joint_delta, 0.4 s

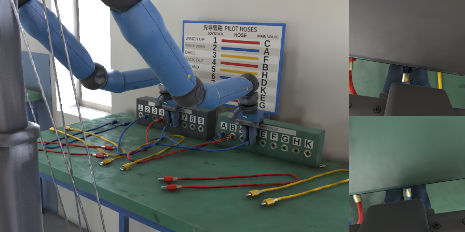R joints 4 35 58 1 -80 -4, 678 -255 58, 23 1 -97, 0 -100 -1, 16. L joints -12 35 57 -4 -77 12, 678 105 56, 28 1 -96, 0 -100 -1, 16. Torso joints 747. Base. Camera -577 -870 495, 77 59 -25, 62 -79 2

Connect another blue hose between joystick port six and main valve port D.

R499527452501533500484 L503532442502539499484 B501500500
